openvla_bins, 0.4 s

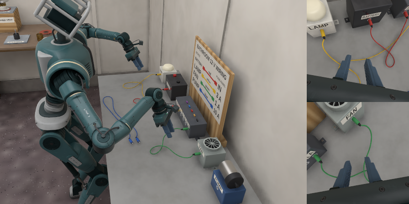R 80 143 1296, 37 84 40, -33 52 -79, 32. L -83 -226 1782, 49 81 32, -31 51 -81, 32. Base. Camera 957, 3 -83 -56

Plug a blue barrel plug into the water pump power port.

66 107 162 125 190 173 75 128 128 128 128 128 128 75 128 128 128
